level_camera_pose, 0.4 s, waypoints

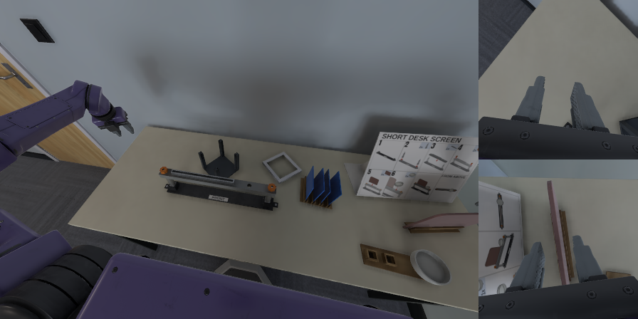R 810 514 188, 39 92 1, 4 -1 -100, 41. L -480 467 511, -13 94 31, 94 1 35, 38. Base. Camera 708, 0 79 61, 100 0 0
R703628297539592501504499400041 L380617378487594531594501535038 B500500500

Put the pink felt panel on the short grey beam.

R703628297538592501505499400041 L378616379485594531590499544038
